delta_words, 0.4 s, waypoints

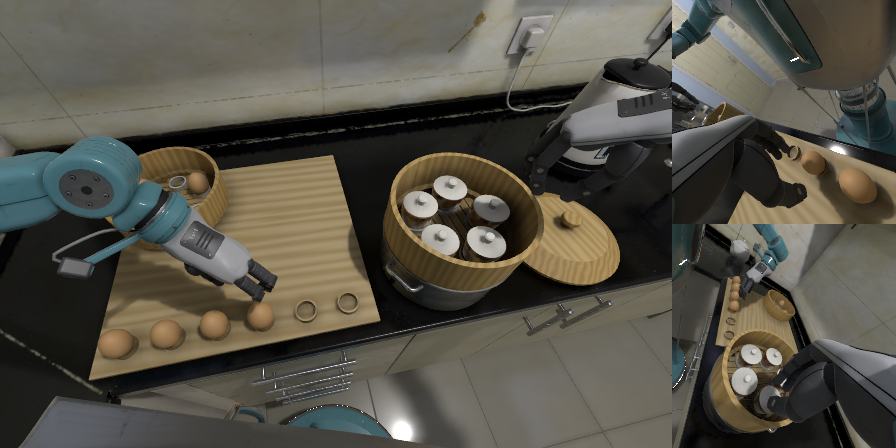R 282 284 260, 0 100 1, -88 0 47, 18, tips 15 30 124, 21 64 125, 4 63 125. L -147 416 185, 0 100 6, -96 -2 29, 49, tips 15 -15 124, 21 -79 125, 4 -79 125. Base. Head 6 54. Camera 533, 0 81 58, 100 0 0

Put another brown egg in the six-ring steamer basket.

R down 1 close 1t501500500i500500500m500499500 L right 20 down 32 near 17 tipnear 3 cw 4 close 1t500500500i500500500m500500500 B500500500
